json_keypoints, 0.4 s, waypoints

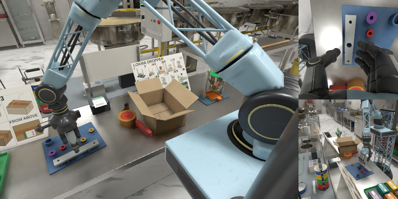R 537 490 899, 0 0 -100, 99 15 0, 46, tips 0 -36 176, 30 33 178, 0 34 178, -30 33 178. Camera -86 406 1470, 74 -37 -56, -46 -89 -3
{"arm": {"points": [537.9, 490.1, 1018.7, 504.5, 485.5, 898.8, 570.2, 495.3, 898.5], "thumb": [0.0, -36.2, 176.2], "index": [30.3, 33.5, 177.6], "middle": [0.0, 33.5, 177.6], "ring": [-30.3, 33.4, 177.6]}}

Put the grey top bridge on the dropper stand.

{"arm": {"points": [540.5, 491.4, 955.6, 507.8, 485.6, 835.6, 573.5, 496.0, 835.6], "thumb": [0.0, -34.7, 176.3], "index": [30.3, 33.1, 177.5], "middle": [0.0, 33.9, 177.7], "ring": [-30.3, 33.0, 177.5]}}
